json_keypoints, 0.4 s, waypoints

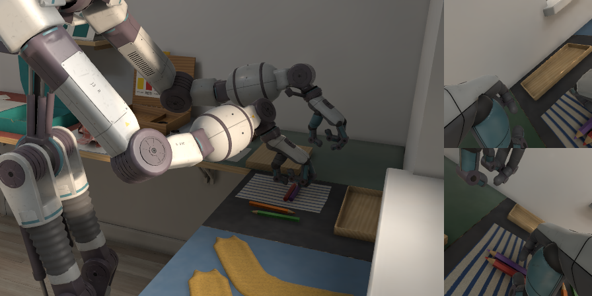R 657 189 25, 0 1 -100, 98 -22 0, 13, tips 24 36 133, 25 85 135, 9 54 92. L 759 323 115, 0 1 -100, -93 38 0, 14, tips 24 -34 133, 26 -83 135, 8 -54 93. Base. Camera 648 -1210 622, -14 93 -33, 99 16 3
{"right": {"points": [657.0, 188.2, 145.0, 641.1, 193.0, 25.0, 673.7, 185.7, 25.1], "thumb": [24.0, 35.6, 132.8], "index": [25.4, 84.9, 135.0], "middle": [8.9, 54.0, 92.1]}, "left": {"points": [759.2, 321.8, 235.0, 743.4, 329.2, 115.0, 775.3, 316.1, 115.0], "thumb": [24.1, -33.8, 132.7], "index": [26.1, -83.1, 135.1], "middle": [8.3, -54.3, 93.1]}, "base": [0.0, 0.0, 0.000]}

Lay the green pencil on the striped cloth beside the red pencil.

{"right": {"points": [649.3, 149.8, 171.4, 633.9, 148.9, 51.4, 665.7, 152.9, 51.5], "thumb": [24.1, 35.6, 132.9], "index": [25.4, 81.9, 135.0], "middle": [8.9, 53.9, 92.7]}, "left": {"points": [759.1, 321.8, 235.5, 743.3, 329.2, 115.5, 775.4, 316.1, 115.5], "thumb": [24.2, -33.6, 132.8], "index": [26.1, -83.2, 135.0], "middle": [8.4, -54.3, 93.2]}, "base": [0.0, -0.1, 0.000]}
